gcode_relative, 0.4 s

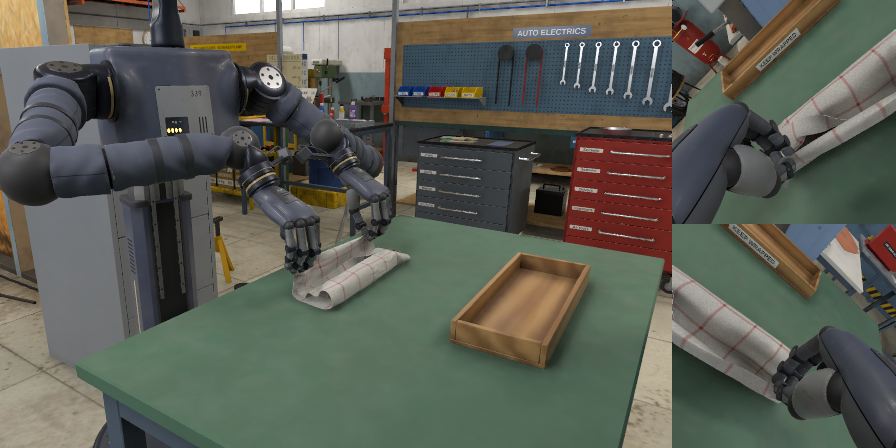R 543 2 917, 5 2 -100, 95 31 5, 0, tips 15 47 121, 21 56 125, 4 56 124, -13 52 122, -27 54 110. L 479 215 912, 5 1 -100, -97 -23 -5, 0, tips 16 -45 122, 21 -58 124, 4 -56 124, -12 -55 121, -27 -57 109. Base. Camera 1229 -480 1227, -74 61 -28, 63 77 0

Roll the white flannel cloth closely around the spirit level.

T1 G91 G1 X0.5 Y0.9 Z1.2
T2 G91 G1 X1.0 Y0.2 Z0.6
T2 M100 (thumb) 0.2 -1.0 -0.7
T2 M100 (index) -0.6 1.0 0.1
T2 M100 (ring) 0.0 0.9 0.0
T2 M100 (little) -0.1 1.3 0.0
